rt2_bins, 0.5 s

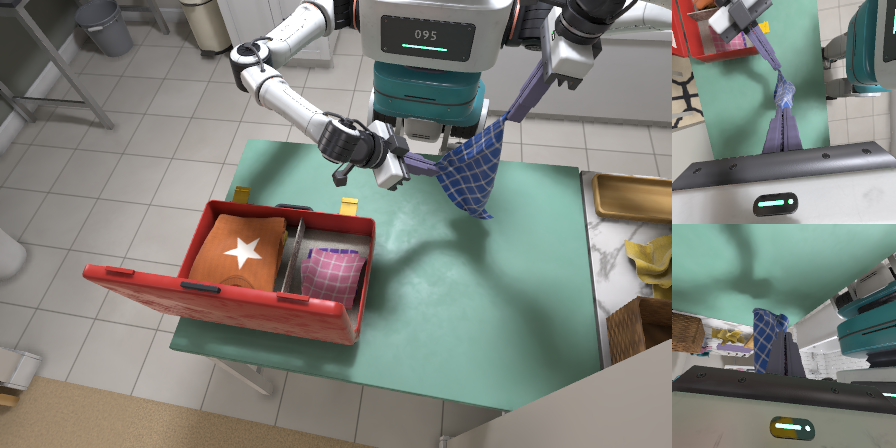R 406 73 195, -43 60 -67, -86 -49 11, 2. L 379 204 360, 3 -22 -97, -99 -11 -1, 2. Base. Camera 979 109 932, -46 -23 -86, -29 95 -9

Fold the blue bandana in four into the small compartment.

0 143 109 140 101 91 111 255 145 136 109 138 128 128 254 128 128 128
